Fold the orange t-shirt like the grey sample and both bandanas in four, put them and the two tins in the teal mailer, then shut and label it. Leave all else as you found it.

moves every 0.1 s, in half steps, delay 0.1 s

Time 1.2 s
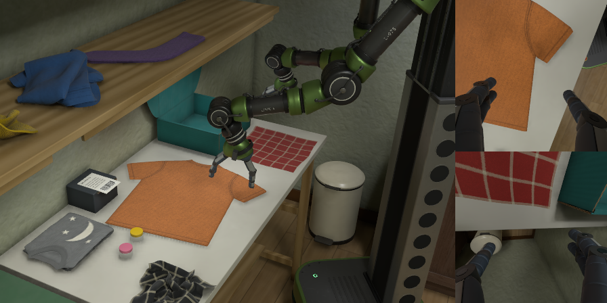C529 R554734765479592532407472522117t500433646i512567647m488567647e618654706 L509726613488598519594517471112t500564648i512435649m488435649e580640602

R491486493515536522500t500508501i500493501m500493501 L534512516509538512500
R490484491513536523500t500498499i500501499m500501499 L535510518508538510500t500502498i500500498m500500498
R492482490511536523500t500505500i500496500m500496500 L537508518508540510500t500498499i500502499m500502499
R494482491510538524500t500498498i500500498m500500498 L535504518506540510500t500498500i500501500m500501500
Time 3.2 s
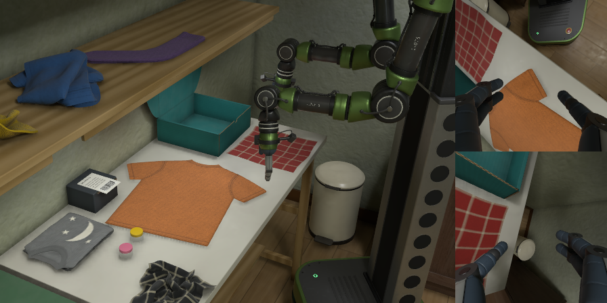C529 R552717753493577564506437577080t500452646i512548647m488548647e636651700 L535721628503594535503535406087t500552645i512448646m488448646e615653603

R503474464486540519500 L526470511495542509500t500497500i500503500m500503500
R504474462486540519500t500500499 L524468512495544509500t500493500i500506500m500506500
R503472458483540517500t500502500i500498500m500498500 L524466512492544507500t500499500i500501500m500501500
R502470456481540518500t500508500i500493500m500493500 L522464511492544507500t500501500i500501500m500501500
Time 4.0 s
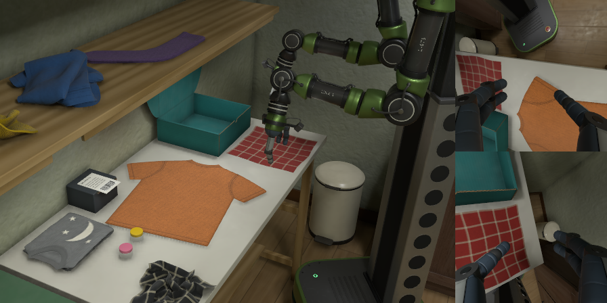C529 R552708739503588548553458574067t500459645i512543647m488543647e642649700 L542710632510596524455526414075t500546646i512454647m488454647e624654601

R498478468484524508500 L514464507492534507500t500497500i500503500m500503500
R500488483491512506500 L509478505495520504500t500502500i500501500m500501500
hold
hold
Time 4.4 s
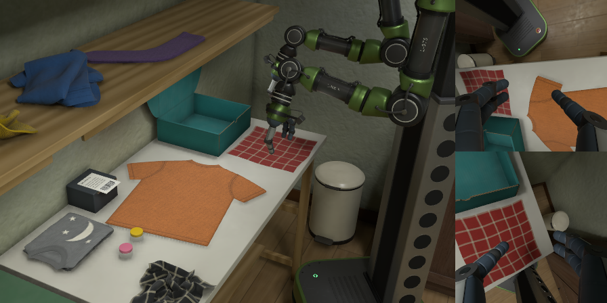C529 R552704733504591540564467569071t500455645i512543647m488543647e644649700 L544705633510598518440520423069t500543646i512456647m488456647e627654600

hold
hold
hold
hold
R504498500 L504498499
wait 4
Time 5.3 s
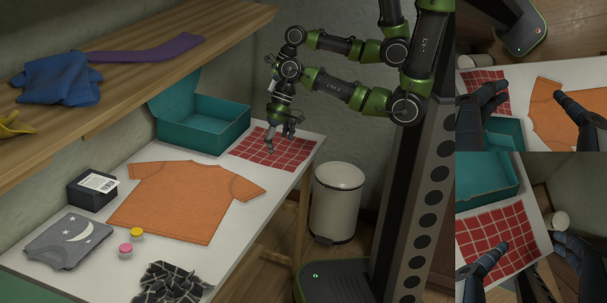C529 R552704733504592540564467569071t500455645i512543647m488543647e644649700 L544705633510598518440520423071t500545646i512456647m488456647e627654600

B501505496
B504513490
B507521484
B510529479
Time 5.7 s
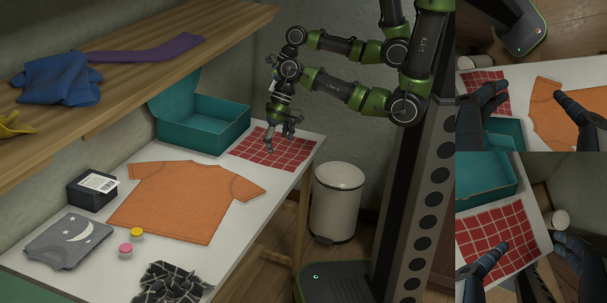C529 R553704733505592540565467568071t500455645i512543647m488543647e644649697 L544704632510598518438520424071t500545646i512456647m488456647e626654597

B512537473
B514544467
B516549462
B519554458
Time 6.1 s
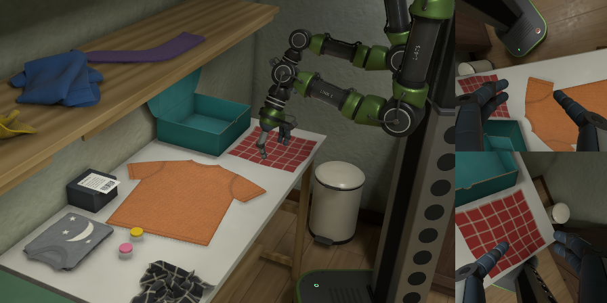C529 R557704722508592539571467562071t500455645i512543647m488543647e645649681 L538705623512598517432520430071t500545646i512456647m488456647e619654583

B521559455
R499500498 B521562453
B522564451
B523565450
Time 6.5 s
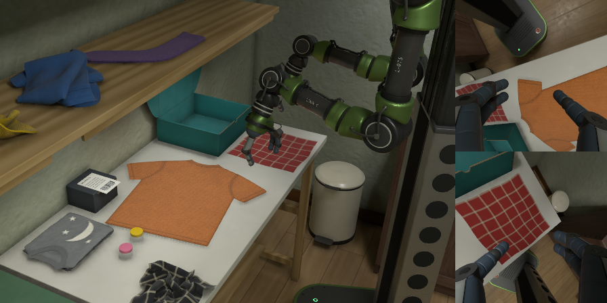C529 R560704706514592538579467552071t500455645i512543647m488543647e642649655 L529705611514598515423520440071t500545646i512456647m488456647e603654561

B523566449
B523565450
B522563451
B521560454
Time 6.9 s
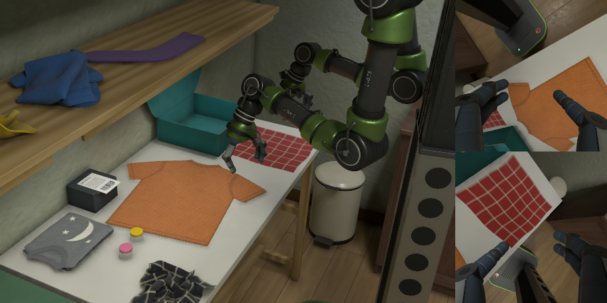C529 R562704688519591536586467539071t500455645i512543647m488543647e635649625 L516705598516598513414520452071t500545646i512456647m488456647e582654538

B519557457
B518552461
B516546465
B513539469
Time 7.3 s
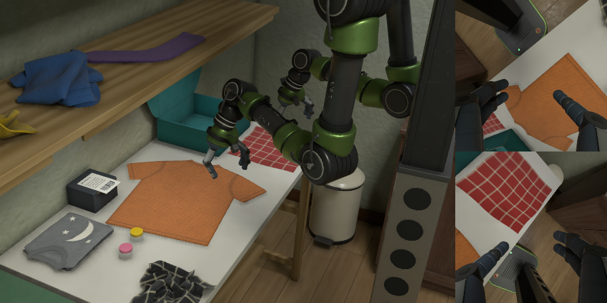C529 R561704673524591533590467528071t500455645i512543647m488543647e625649600 L503705590518598511409521464072t500545646i512456647m488456647e561654521

B510532475
B508525481
B505517487
B502509493
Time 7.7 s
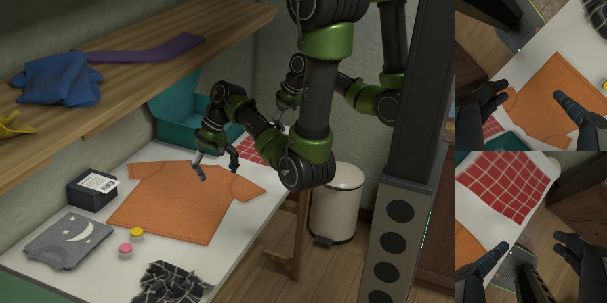C529 R559704665526591531592467521071t500455645i512543647m488543647e617649587 L497705586519598510407521470072t500545646i512456647m488456647e548654513

hold
hold
hold
hold
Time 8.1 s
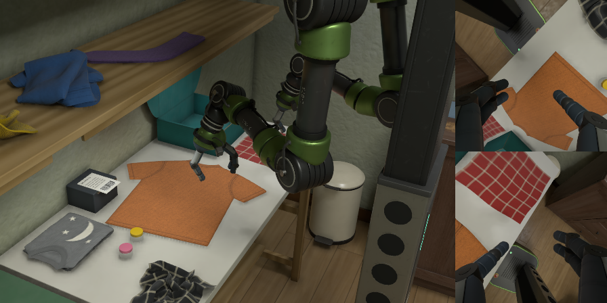C529 R560704664526592531592467521071t500455645i512543647m488543647e616649584 L497705586518598509407520471072t500545646i512456647m488456647e546654512

hold
hold
L501500497
hold
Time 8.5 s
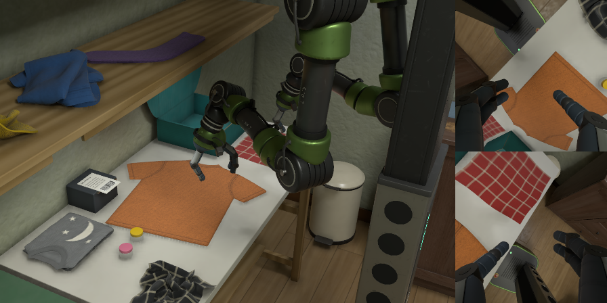C529 R560704664526591531592467521071t500455645i512543647m488543647e617649585 L496705586519598509407520471072t500545646i512456647m488456647e546654512

hold
hold
Lt500503501i500498501m500498501
Lt500510502i500490502m500490502
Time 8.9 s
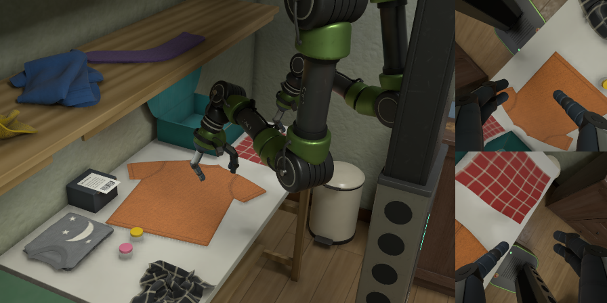C529 R560704664526592531592467521071t500455645i512543647m488543647e616649584 L497705586518598509407520471072t500545646i512456647m488456647e546654512

Lt500517502i500480502m500480502
Lt500522500i500479500m500479500
Lt500520498i500481498m500481498
Lt500513498i500488498m500488498
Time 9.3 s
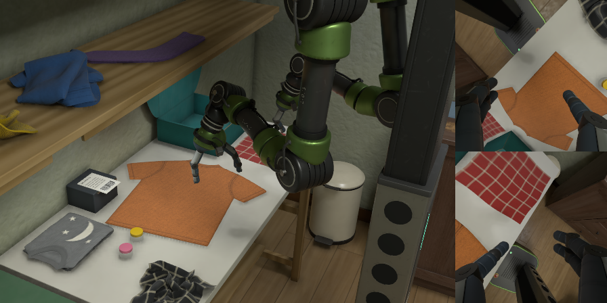C529 R560704664526591531592467521071t500455645i512543647m488543647e616649584 L496705586518598509407520471113t500566647i512435649m488435649e546654512

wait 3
Rt500498501i500503501m500503501
Rt500490502i500510502m500510502
Rt500483502i500520501m500520501
Rt500478500i500521500m500521500
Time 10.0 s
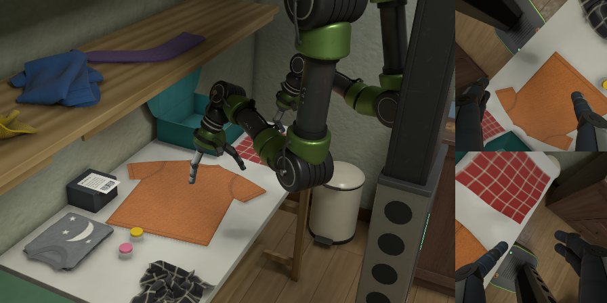C529 R560704664526591531592467521079t500452646i512547648m488547648e616649584 L496705586518598509407520471126t500575646i512426647m488426647e546654512

Rt500480498i500520498m500520498
Rt500487498
Rt500493499
hold
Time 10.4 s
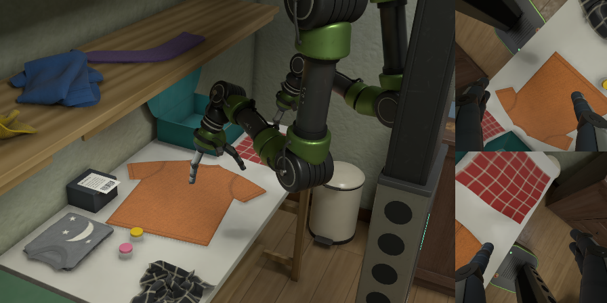C529 R560704664526591531592467521126t500427646i512572647m488572647e616649584 L496705586518598509407520471126t500575646i512426647m488426647e546654512

Rt500501500i500499500m500499500 Lt500499500i500501500m500501500
R496496495499502503500t500503501i500498501m500498501 L499496496501502502500t500497501i500503501m500503501
R487494488497504503500t500512504i500491503m500491503 L498494494499508503500t500489504i500509503m500509503
R478490483496508506500t500504500i500496500m500496500 L494490491500512504500t500496500i500504500m500504500
R475490480495508509500t500502499i500497499m500497499 L494488491500514504500i500503499m500503499
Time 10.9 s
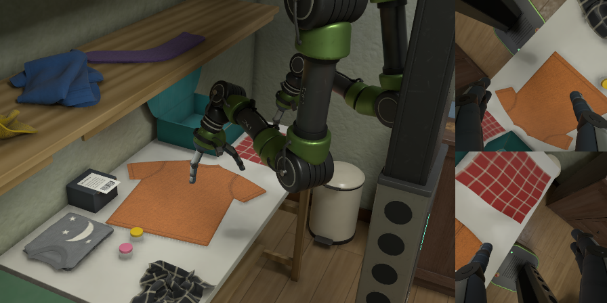C529 R559704664526592530592468520124t500429647i512570648m488570648e617649585 L496704586518598509406520472125t500571647i512429648m488429648e546654511

R475488480493510509500 L494488490500514504500t500501497
R475488480493510509500t500502499i500498499m500498499 L494488490500514504500t500498499i500502499m500502499
R475488480493510509500t500503499i500497499m500497499 L494490490498514507500t500497499i500503499m500503499
R473490481495508509500t500504499i500495499m500495499 L492488490498514507500t500495500i500504500m500504500
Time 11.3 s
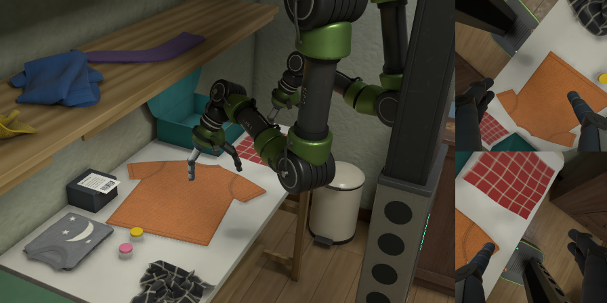C529 R555702661523594525595472516117t500432646i512566647m488566647e617649586 L495703585516598507404518480118t500568646i512433647m488433647e546654510

R473490481495508509500t500509500i500496500m500496500 L493488492500514506500t500496500i500505500m500505500
R473488481493510509500t500505500i500495500m500495500 L494488491500514504500t500495500i500505500m500505500
R474488478493510509500t500505500i500494500m500494500 L494488491500514504500t500495500i500502500m500502500
R474488478493510509500t500505500i500494500m500494500 L494488490500514504500t500492501i500505501m500505501
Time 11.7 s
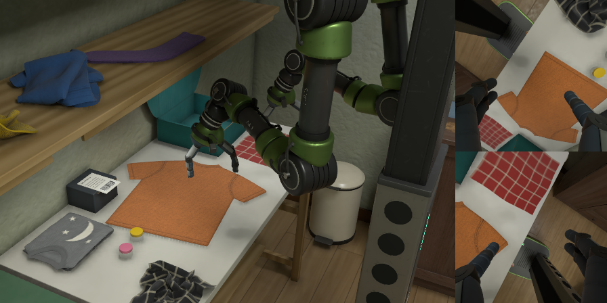C529 R550701658520596522596477513106t500439646i512562646m488562646e618649588 L494701583514599506402514486108t500563646i512438647m488438647e547654509

R474488478494508507500i500495500m500495500 L494490490500516504500t500497500i500503500m500503500
R473488481494510507500t500505500i500494500m500494500 L494490490498516505500t500496500i500511500m500511500
R473488481493510509500t500504500i500495500m500495500 L494488491498514507500t500491499i500510499m500510499
R475490480493510509500t500505500i500494500m500494500 L494488491498514507500t500497500i500499500m500499500
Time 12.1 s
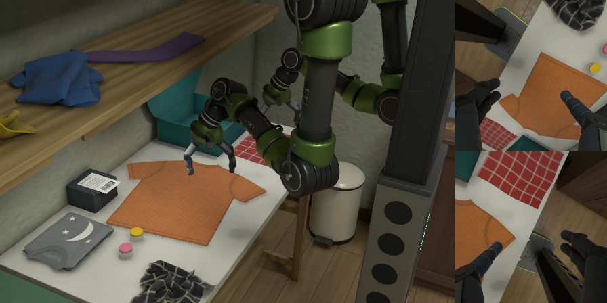C529 R545699654517597516598482508092t500445646i512554646m488554646e618649590 L492699582511599504401512496095t500556646i512444647m488444647e548654508

R475490480493508509500t500510500i500494500m500494500 L494488490500514506500t500491500i500504500m500504500
R475490480495508509500t500505500i500494500m500494500 L494488490500514504500t500497500i500504500m500504500
R475488480495510509500t500504500i500495500m500495500 L494488490500514504500t500490500i500511500m500511500
R475488480495510509500t500505500i500494500m500494500 L494488490500514504500t500495500i500511500m500511500
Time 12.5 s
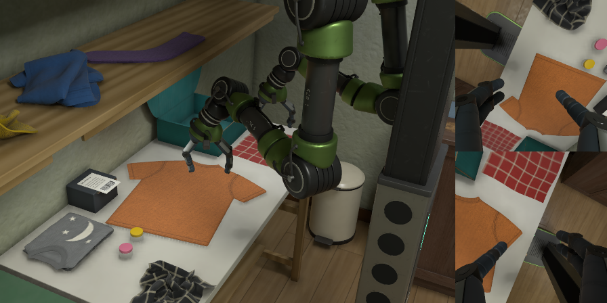C529 R541698651513598512599486504079t500452646i512548646m488548646e618650591 L491698581508600503400508503083t500549646i512449647m488449647e549654506

R473488481493510509500t500510500i500495500m500495500 L494490490500514506500t500498500i500501500m500501500
R475488480493508509500t500505500i500494500m500494500 L494488490500514506500t500491499i500506499m500506499
R474488478493508509500t500505500i500495500m500495500 L494488491500514506500t500496500i500504500m500504500
R474488478493510509500t500505500i500494500m500494500 L494488491498516505500t500495500i500505500m500505500
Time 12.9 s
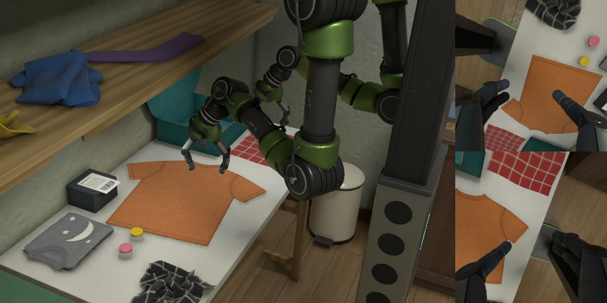C529 R536696647508599507600492498064t500460646i512541646m488541646e619650593 L490696579505600502401505512067t500542646i512458647m488458647e550654504

R473490481495510509500i500494500m500494500 L494490491498516505500t500495500i500510500m500510500
R473490481495510509500t500506500i500494500m500494500 L494488490500514504500t500494500i500506500m500506500
R473490481495510509500t500505499i500494500m500494500 L494488490500514504500t500493500i500507500m500507500
R475488480493508509500t500506500i500495500m500495500 L494488490500514504500t500492499i500505499m500505499
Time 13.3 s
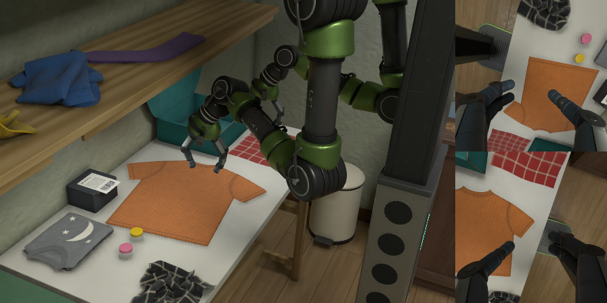C529 R532694644504600504600496493054t500465646i512535646m488535646e619650595 L488694578503600500402503520053t500536646i512466647m488466647e551654503

R480490482494506507500t500505500i500495500m500495500 L494492491500512504500t500496500i500504500m500504500
Rt500504500i500495500m500495500 Lt500496499i500504499m500504499
Rt500504499 Lt500488497i500510498m500510498
Rt500511497i500492498m500492498 L502498499t500496500i500503500m500503500
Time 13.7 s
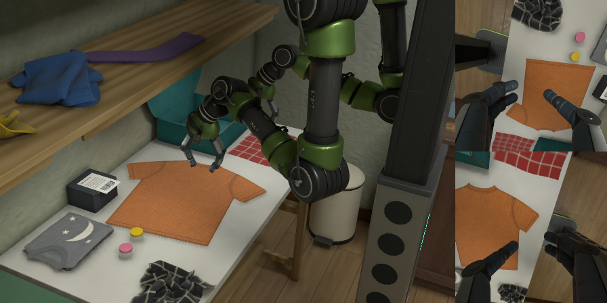C529 R528693641500600501599500489041t500471646i512529646m488529646e618650596 L487693576501600500404501527040t500529645i512471646m488471646e552653502

Rt500503500i500498500m500498500 Lt500490498i500507499m500507499
Rt500497501i500501501m500501501 Lt500506502i500497501m500497501
R502500499i500503501m500503501 Li500497501m500497501
R502506499e500506500 L502504499e500506500
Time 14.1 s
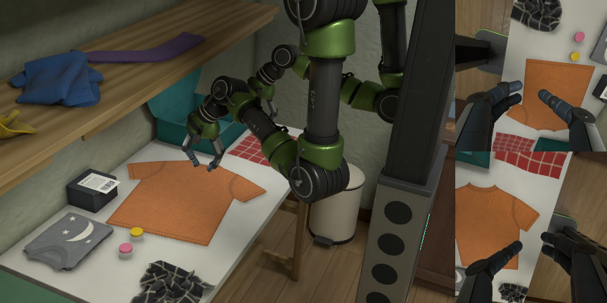C529 R527692641500600500599500488031t500476645i512524646m488524646e618650596 L487692576500600500404500527025t500520644i512478645m488478645e552653502

R502516499t500499500e500516500 L502514499e500516500
R502528499e500530500 L502528499e500530500
R502540499e500542500 L502540499e500542500
R502552499e502550499 L501552497e500550500
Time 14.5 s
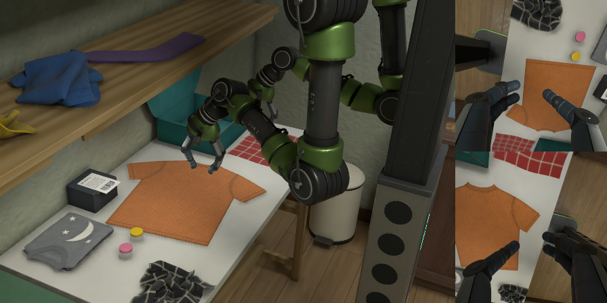C529 R527694641500600500599500488036t500473645i512526647m488526647e618653596 L487694576500600500404500527036t500527646i512474646m488474646e552656502

R501562497e502554499 L501564497e501554497
R501564497e502554499 L501564497e501556497
R501562497e502554499 L502562499e501554497
R502554499e500554500 L502554499e500554500
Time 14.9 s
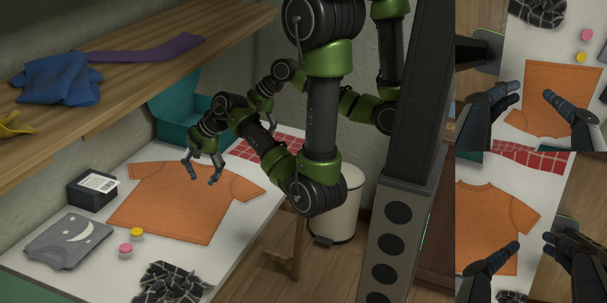C529 R527704641500600500599500488036t500473645i512526647m488526647e619661596 L487704576500600500404500528036t500527646i512474646m488474646e552664502

R502552499e500554500 L502554499e500554500
R502552499e500554500 L502554499e500554500
R502552499e500554500 L502552499e500554500
R502554499e500554500 L502552499e500554500
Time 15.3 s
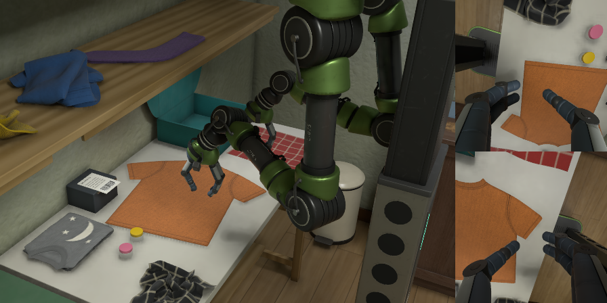C529 R527714641500600500599500488036t500473645i512526647m488526647e619670596 L487714576500600500404500527036t500527646i512474646m488474646e552673502

R502552499e500554500 L502552499e500554500
R502552499e500554500 L502554499e500554500
R502550499e500554500 L501550497e500554500
R502552499e500554500 L501552497e500554500
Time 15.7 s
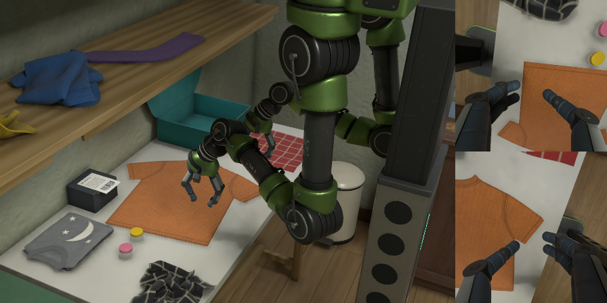C529 R527722641500600500599500488036t500473645i512526647m488526647e619679596 L487722576500600500404500527036t500527646i512474646m488474646e552682502

R501552497e500554500 L501552497e500554500
R501552497e500554500 L502552499e500554500
R501554497e500554500 L502554499e500554500
R500552500e500554500 L502552499e500554500
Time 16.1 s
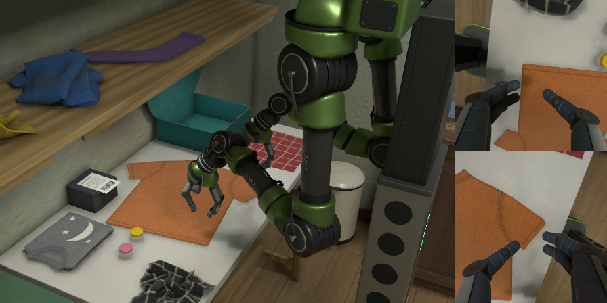C529 R527732641500600500599500488036t500473645i512526647m488526647e619688596 L487732576500600500404500527036t500527646i512474646m488474646e553691502

R500554500e500554500 L500554500e500554500
R500550500e500554500 L500552500e500554500
R502550499e500554500 L500550500e500554500
R502544499e500554500 L502544499e498554501
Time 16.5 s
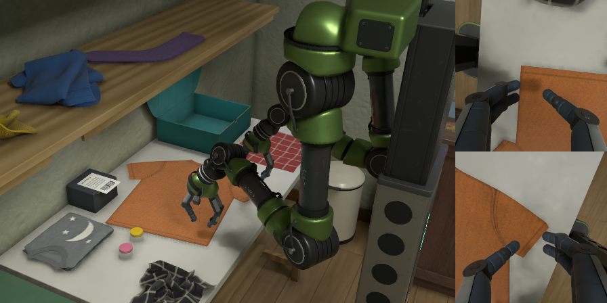C529 R527741641500600500599500488036t500473645i512526647m488526647e619697596 L487741576500600500404500527036t500527646i512474646m488474646e552700502

R502536499e498550501 L502534499e498550501
R502522499e498534501 L502522499e498534501
hold
hold
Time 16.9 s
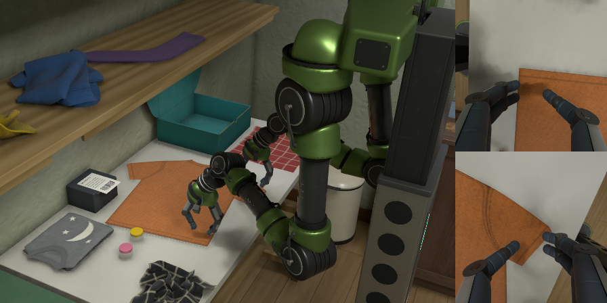C529 R527747641500600500599500488036t500473645i512526647m488526647e618705596 L487747576500600500404500527036t500527646i512474646m488474646e552708502

hold
R501510497 L499508498
R499516498500502500500 L499516496
R500522500 L499522496
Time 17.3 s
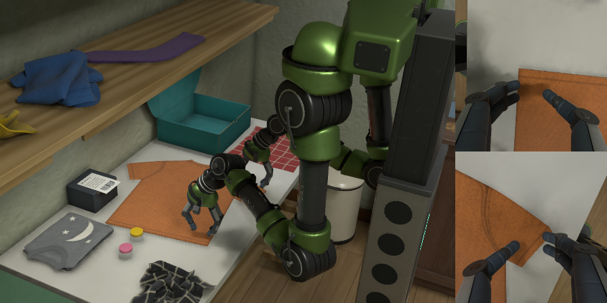C529 R527747641500600500599500488036t500473645i512526647m488526647e618705596 L487747576500600500404500527036t500527646i512474646m488474646e552708502

R500524500 L497524497
R500524500 L497524497
R500522500 L497524497
R500516500
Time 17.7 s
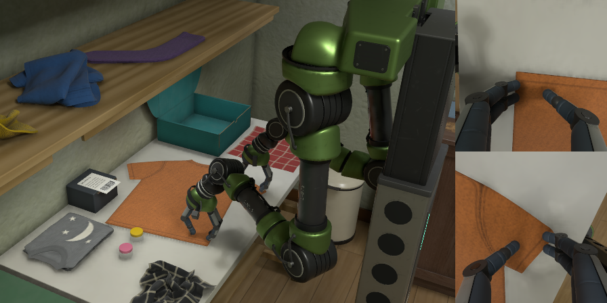C529 R527752641500600500599500488036t500473645i512526647m488526647e619705596 L486752576500600500404500528036t500527646i512474646m488474646e553708502

hold
L502502499499500503500
hold
hold
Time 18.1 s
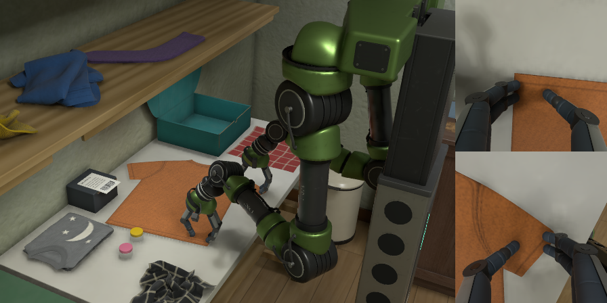C529 R527753641500600500599500488036t500473645i512526647m488526647e619705596 L486753576500600500404500527036t500527646i512474646m488474646e553708501

L501500497500500500500
hold
hold
L500500500
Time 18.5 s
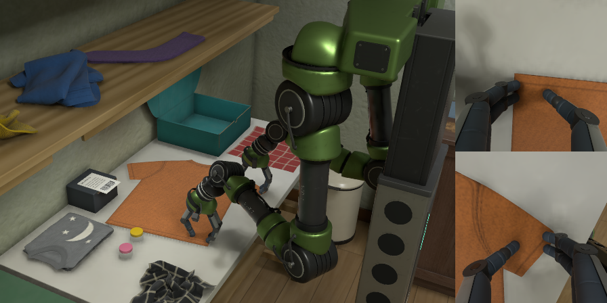C529 R527753641500600500599500488036t500473645i512526647m488526647e619705596 L486753576500600500404500528036t500527646i512474646m488474646e553708501

R500502500 Lt500499500
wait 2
Rm500499500
L502500499
hold
Lt500500499
R502502499 L502502499
R502504499i500499500 L500504500
R502506499 L500506500t500501500
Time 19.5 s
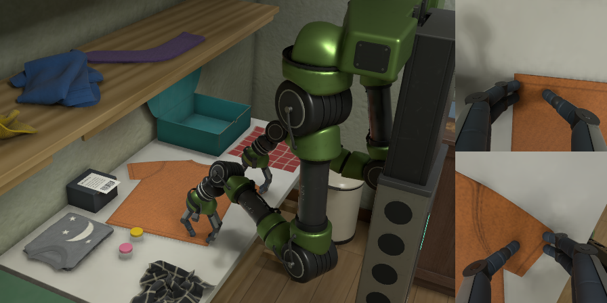C529 R527754641500600500599500488036t500473645i512526647m488526646e619705596 L486754576500600500404500527035t500527645i512474646m488474646e553708501

Rt500499501
R500506500m500500501
Lt500500501
hold
Rt500499500 Lm500499501
Lt500501501i500499501
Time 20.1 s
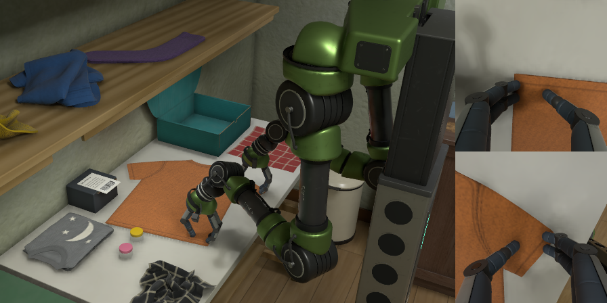C529 R527754641500600500599500488036t500473646i512526646m488526647e619705596 L486754576500600500404500528035t500527646i512474647m488474646e553708501

Rt500501500 Lt500500501
R497508499t500506498i500496499m500496499 L498504501t500493498i500505499m500504499
R496508500t500512496i500491498m500491498 L496506501t500486496i500510498m500510498
R494506500t500519493i500486496m500485496 L494506500t500479492i500516495m500516495
R494504500t500520492i500484495m500484495 L492504501t500480492i500517495m500517495
R494502500t500515494i500487496m500486496 L492502501t500486494i500513496m500514496
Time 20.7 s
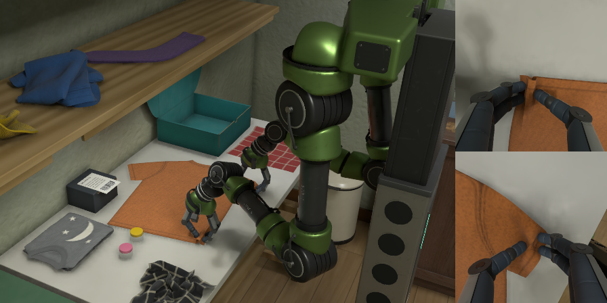C529 R526754641500600500599500488010t500488641i512515644m488515644e618706596 L486754576500600500404500528007t500510641i512486643m488486643e553708502

R494500500t500510497i500490498m500490498 L494498502i500509498m500509498
R494500500i500493499m500493499 L494498502t500495499m500507499
R494500500t500506499m500493499 L494498500t500494498i500507498m500507498
R494500500t500507498i500492498m500492498 L494500500t500491497i500508497m500509497
